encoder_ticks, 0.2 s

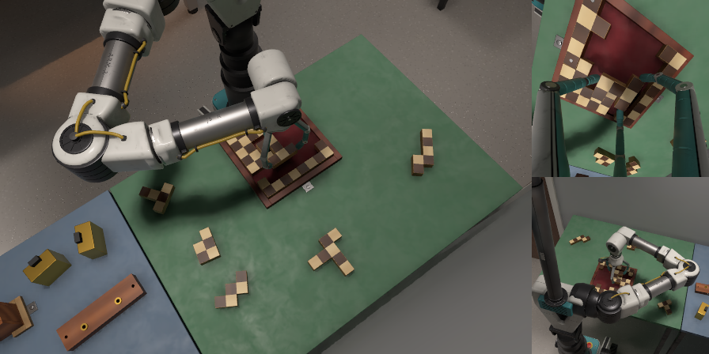R joints 93 50 -88 124 -95 91 -107, 402 -134 54, 2 -1 -100, 100 0 2, 85, tips 0 -50 199, 43 23 200, -42 23 200. Torso joints 259. Base. Camera 796 -373 961, -35 17 -92, 57 82 -7
3101,2622,1047,3461,972,3081,835,85,0,-50,199,43,23,200,-42,23,200,259,0,0,2048

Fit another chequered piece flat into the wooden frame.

3100,2621,1046,3459,970,3080,837,70,0,-42,199,18,15,196,-17,15,196,259,0,0,2048
